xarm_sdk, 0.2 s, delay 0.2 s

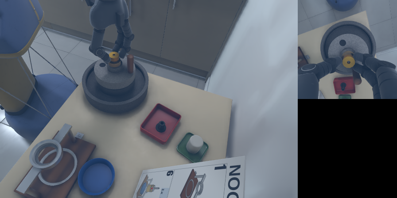R 605 -394 173, 0 0 -100, 68 73 0, 27, tips 0 -25 176, 15 24 178, -15 25 178. Camera 678 -870 577, 7 60 -80, 100 -2 8
arm.set_servo_cartesian([604.9, -393.8, 172.7, -179.9, -0.2, 137.0])
arm.set_gripper_position(149)
arm.move_thumb(0.0, -24.8, 176.4)
arm.move_index(15.2, 23.9, 177.8)
arm.move_middle(-15.2, 24.9, 178.3)

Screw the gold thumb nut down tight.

arm.set_servo_cartesian([607.4, -395.1, 173.0, -179.9, -0.3, 183.0])
arm.set_gripper_position(156)
arm.move_thumb(0.0, -25.0, 176.3)
arm.move_index(15.2, 24.5, 177.7)
arm.move_middle(-15.2, 25.1, 178.3)
